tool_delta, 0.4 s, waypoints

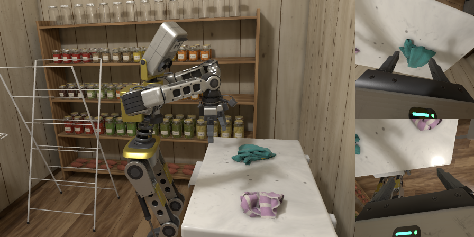R 113 422 1125, 0 100 0, -14 0 -99, 110. L 212 502 1458, 28 96 -5, 18 0 98, 77. Base. Camera 1535, -1 30 95, 100 4 0

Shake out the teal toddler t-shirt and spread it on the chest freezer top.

R500500500 L519476566501475504483 B500500500
